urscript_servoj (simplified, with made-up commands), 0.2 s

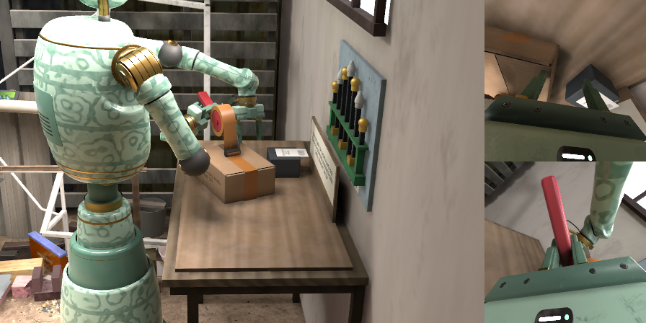R joints 29 17 -78 106 -50 -75 43, 444 27 1034, 95 25 16, -5 -39 92, 22. L joints 84 -9 -109 36 131 -77 -33, 548 -50 929, -4 -21 -98, 99 -10 -2, 70. Torso joints 403. Base. Camera -629 -1765 1693, 51 77 -38, 84 -55 2
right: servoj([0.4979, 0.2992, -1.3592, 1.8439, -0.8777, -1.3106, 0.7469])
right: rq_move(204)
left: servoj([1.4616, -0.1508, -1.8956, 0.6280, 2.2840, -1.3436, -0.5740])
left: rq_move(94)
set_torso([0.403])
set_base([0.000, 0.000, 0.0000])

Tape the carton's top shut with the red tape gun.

right: servoj([0.5202, 0.2069, -1.3810, 1.7507, -0.8551, -1.3270, 0.7320])
right: rq_move(255)
left: servoj([1.4471, -0.1510, -1.9109, 0.6369, 2.2503, -1.2984, -0.5814])
left: rq_move(93)
set_torso([0.402])
set_base([0.000, 0.000, -0.0001])
